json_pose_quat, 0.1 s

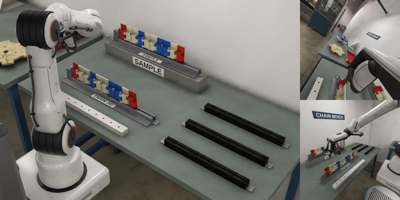R 453 410 239, 10 33 -94, 20 92 35, 0, tips 28 59 142, 23 93 182, 8 63 126, -14 54 106, -31 53 90. Base. Camera -471 -874 1097, 60 53 -60, 65 -76 -2
{"arm": {"position": [0.453, 0.410, 0.239], "rotation": [0.034, 0.108, 0.978, 0.173], "gripper": 0.000, "thumb": [0.028, 0.059, 0.142], "index": [0.023, 0.093, 0.182], "middle": [0.008, 0.063, 0.126], "ring": [-0.014, 0.054, 0.106], "little": [-0.031, 0.053, 0.090]}, "base": [0.000, 0.000, 0.000]}

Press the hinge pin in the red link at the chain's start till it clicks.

{"arm": {"gripper": 0.119, "thumb": [0.022, -0.013, 0.176], "index": [0.028, 0.141, 0.179], "middle": [0.006, 0.145, 0.178], "ring": [-0.018, 0.134, 0.175], "little": [-0.040, 0.113, 0.155]}}
